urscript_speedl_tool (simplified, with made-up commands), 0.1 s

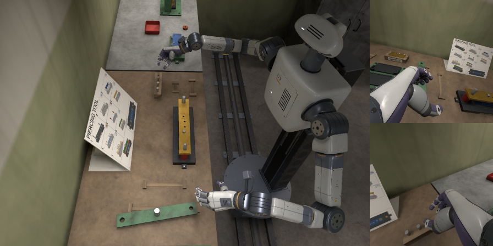R -78 1074 1237, -45 70 -56, -78 0 63, 14, tips 15 26 125, 15 67 125, 7 43 74, -10 40 66, -21 39 59. L 136 1021 486, -28 65 71, 93 0 36, 70, tips 15 -4 124, 21 -90 125, 4 -90 126, -13 -89 122, -28 -92 108. Base. Camera 1219, 3 79 61, 100 -4 0

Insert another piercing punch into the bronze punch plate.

right: speedl(in_tool([-0.085, 0.030, 0.114, 0.00, 0.00, 0.00]), a=5)
right: rq_move(217)
right: set_thumb([0.000, 0.000, 0.000])
right: set_index([0.000, 0.000, 0.000])
right: set_middle([0.000, 0.000, 0.000])
right: set_ring([0.000, 0.000, 0.000])
right: set_little([0.000, 0.000, 0.000])
left: speedl(in_tool([0.000, 0.000, 0.000, 0.00, 0.00, 0.00]), a=5)
left: rq_move(69)
left: set_thumb([0.000, 0.000, 0.000])
left: set_index([0.000, 0.000, 0.000])
left: set_middle([0.000, 0.000, 0.000])
left: set_ring([0.000, 0.000, 0.000])
left: set_little([0.000, 0.000, 0.000])
set_base([0.000, 0.000, 0.00])
